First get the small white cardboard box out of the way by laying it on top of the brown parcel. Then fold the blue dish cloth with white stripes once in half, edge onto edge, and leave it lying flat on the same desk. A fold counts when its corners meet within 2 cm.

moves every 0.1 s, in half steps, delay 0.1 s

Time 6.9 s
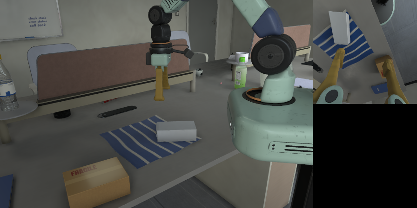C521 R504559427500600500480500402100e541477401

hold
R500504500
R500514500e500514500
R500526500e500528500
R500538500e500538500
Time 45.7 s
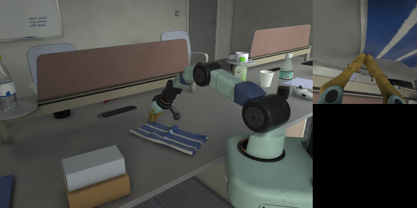C521 R491613497459579546425500433000e539546430

R486508512
R495514506
hold
R500504500
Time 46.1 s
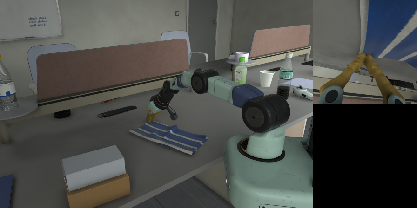C521 R489614499459579546425500433000e538551431

hold
R500500500
R504484501
R512464504
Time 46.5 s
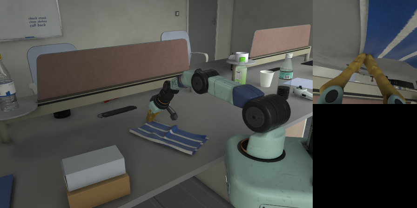C521 R490613499459579546425500433000e539550431

R534450510
R553448516
R555458516
R549472511
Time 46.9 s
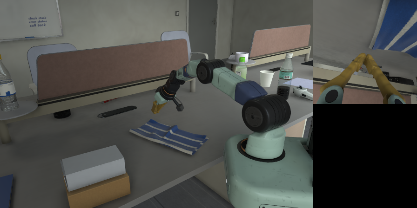C521 R500602502459579546426500433000e544541431

R534484508
R521490505
hold
R503500500
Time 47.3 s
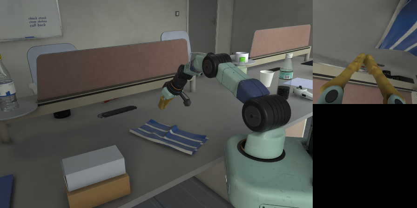C521 R504600503459579546425500433000e547539431

hold
R500500500
hold
R486502492500496500520
R461508479498492499500
R441516469498488499500
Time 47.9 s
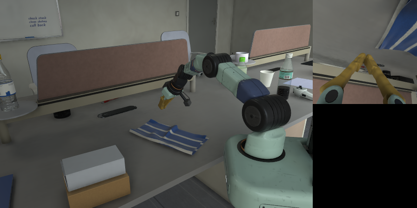C521 R500601501458579544427500431000e545539431

R433522466498486499500
R443530476498488499500
R464542488498492499500
R481544499
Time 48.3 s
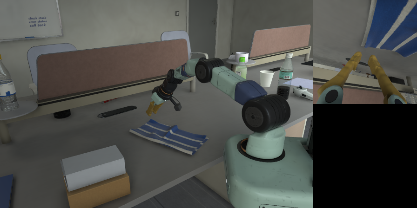C521 R490606496456580540433500426020e540546430

R493536502
R500524503
R502516501
R502510501
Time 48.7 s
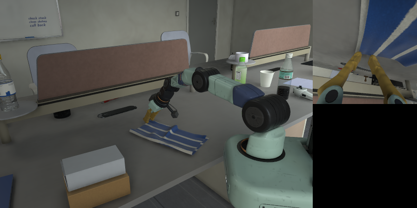C521 R488613496456580540433500425020e539551431

R500506500
hold
hold
R500506500500500500490
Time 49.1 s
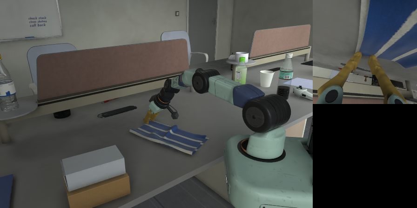C521 R488614496455580540433500425020e539551431

R500506500500500500490
R500506500498500499490
hold
hold
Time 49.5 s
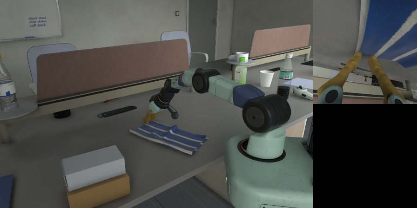C521 R488614496455580540433500425014e539551431

R500506500500500500493
R500504500500500500505
hold
hold
hold
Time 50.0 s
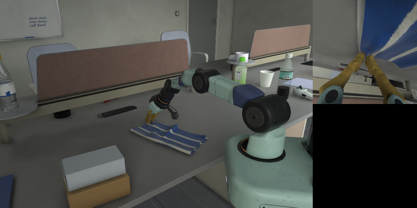C521 R488614496455580540433500425004e539551431

hold
hold
R500506500498500499497
hold
